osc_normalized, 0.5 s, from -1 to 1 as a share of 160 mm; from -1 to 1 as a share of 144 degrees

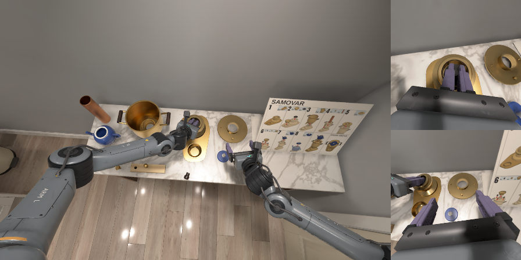R 444 -164 178, 75 15 -65, 20 -98 0, 92. L 580 39 74, 68 -26 -68, -36 -93 0, 13. Base. Head 5 69. Camera 216 4 917, 36 3 -93, 8 -100 0

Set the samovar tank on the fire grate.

[0.006, 0.025, -0.001, 0.002, 0.000, -0.002, -0.95, -0.010, 0.005, 0.024, 0.000, 0.000, 0.000, 0.48, 0.000, 0.000, 0.000, 0.000, 0.000]
